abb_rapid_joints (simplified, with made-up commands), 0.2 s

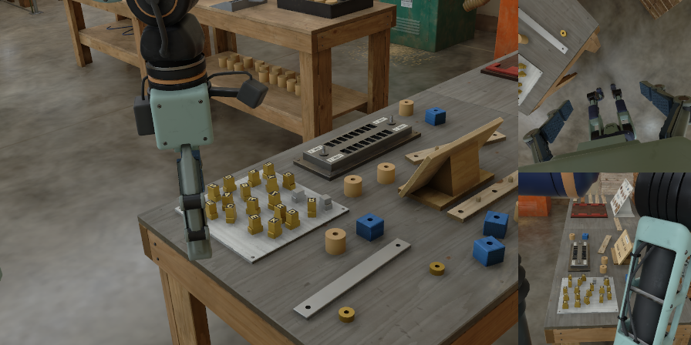R joints -14 9 -29 101 5 71 -16, 445 -87 305, 0 0 -100, 0 -100 0, 138. Torso joints 399. Base. Camera 466 -725 704, 8 88 -47, 99 -13 -7
MoveAbsJ [-13.6,8.8,-28.6,101.4,4.6,71.0,-16.2], v10, fine, tool0;
g_MoveTo 138.0;
Set_torso [399.3];
Set_base [0.0,0.0,0.0];

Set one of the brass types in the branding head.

MoveAbsJ [-13.6,8.8,-28.6,101.3,4.6,71.0,-16.1], v100, fine, tool0;
Set_base [-10.6,32.7,-2.6];
